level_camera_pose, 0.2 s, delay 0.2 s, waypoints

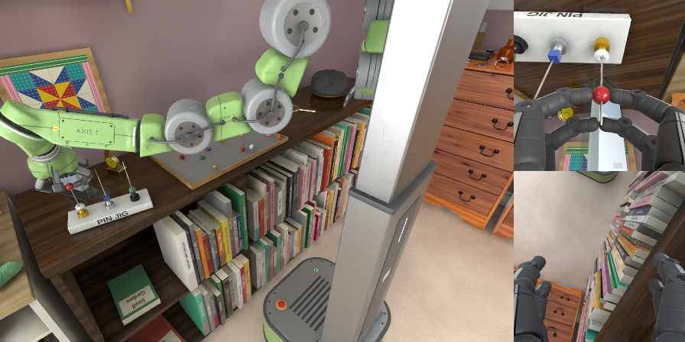R 469 463 1226, 0 100 0, -93 0 37, 126, tips 18 -74 147, 18 74 147, -18 74 147, -18 -74 147. L -512 422 606, -24 86 45, -88 1 -48, 15, tips 18 16 131, 18 -14 131, -18 -8 128, -18 8 129. Base. Camera 549, -2 55 83, 100 3 0
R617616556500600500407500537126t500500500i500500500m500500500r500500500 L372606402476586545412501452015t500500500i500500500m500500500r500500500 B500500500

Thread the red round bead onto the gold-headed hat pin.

L372614402475586545412500452001t500496498i500506498
